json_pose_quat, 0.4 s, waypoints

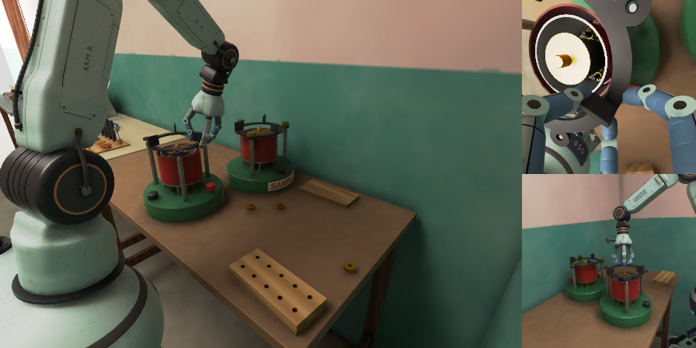R 402 75 228, -9 31 -95, 24 -92 -32, 35, tips 0 -29 147, 21 12 145, -20 12 146. Base. Camera -246 -485 506, 79 44 -43, 48 -88 -2
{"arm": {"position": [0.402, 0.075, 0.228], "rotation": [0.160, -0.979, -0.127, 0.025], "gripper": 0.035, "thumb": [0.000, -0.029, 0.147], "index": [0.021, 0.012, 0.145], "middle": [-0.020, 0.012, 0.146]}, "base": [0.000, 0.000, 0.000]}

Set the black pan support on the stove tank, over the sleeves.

{"arm": {"position": [0.402, 0.076, 0.212], "gripper": 0.020, "thumb": [0.000, -0.010, 0.140], "index": [0.017, 0.002, 0.142], "middle": [-0.013, -0.001, 0.141]}}
